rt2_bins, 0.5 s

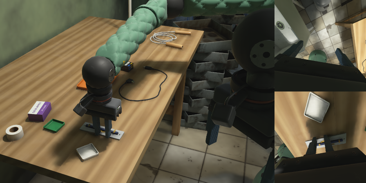R 949 -297 778, 0 0 -100, 62 -79 0, 25. L 890 130 1002, 0 0 -100, 0 -100 0, 110. Camera 1225 347 1356, -45 -72 -53, -85 52 1

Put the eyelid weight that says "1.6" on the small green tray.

0 132 125 129 128 128 128 198 128 128 128 128 128 128 0
